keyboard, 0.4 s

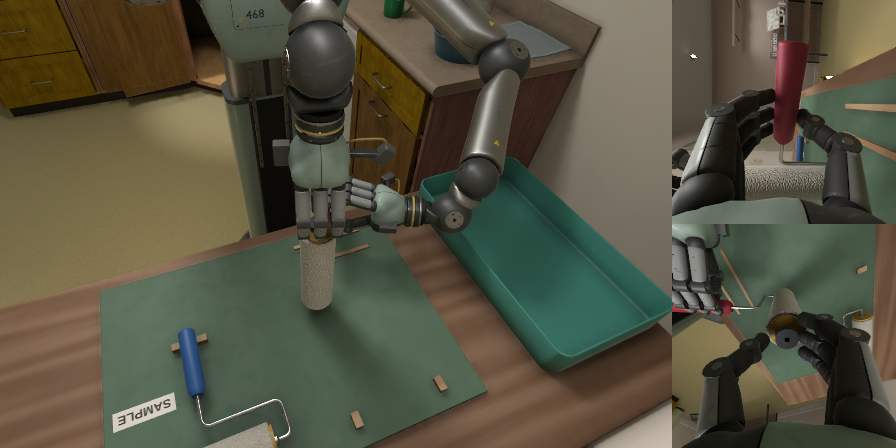R -11 434 407, 0 100 -4, 9 -4 -100, 33, tips 0 -26 145, 23 24 146, 0 24 147, -23 24 147. L 2 551 545, -100 5 9, 4 100 -1, 21, tips 0 22 144, 23 -17 146, 0 -17 146, -23 -17 146. Base. Camera 677, 2 74 67, 100 -3 0

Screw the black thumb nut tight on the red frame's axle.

R> d1 f1 w1 e4 j1 x22 thumb 0 4 -3 index 0 0 -1 middle 0 -1 -1 ring 0 0 -1 L> x15
